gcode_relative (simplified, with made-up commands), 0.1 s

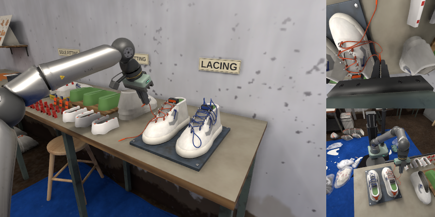R 641 121 123, 44 -2 -90, 7 100 1, 3. Base. Camera 69 -349 374, 77 52 -36, 56 -83 0

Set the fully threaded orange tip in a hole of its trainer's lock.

G91 G1 X11.7 Y-10.6 Z14.1 A-0.2 B-7.0 C1.2 S0.0
